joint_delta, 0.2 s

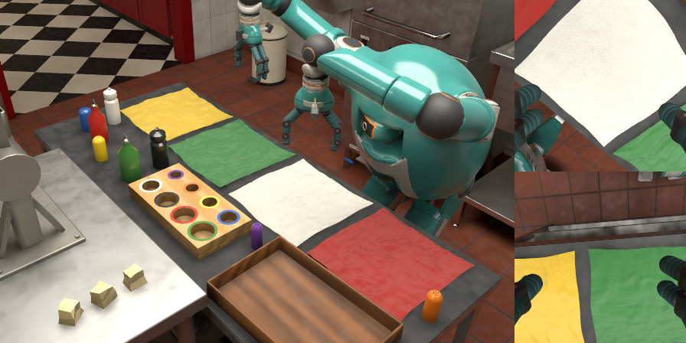R joints -55 94 113 121 -61 109 125, 293 -414 188, 0 0 -100, 0 100 0, 99, tips 0 -59 146, 12 57 147, -12 57 147. L joints 139 49 -73 98 -64 99 37, 440 20 194, 1 -1 -100, 70 -72 1, 99, tips 0 59 146, 12 -57 147, -12 -57 147. Torso joints 362. Base. Camera 1254 831 902, -51 -64 -57, -78 62 0

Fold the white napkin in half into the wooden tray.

R501502502498501503501492t500506500i500496500m500496500 L503518493507508502559491t500494500i500505500m500505500 B500500500
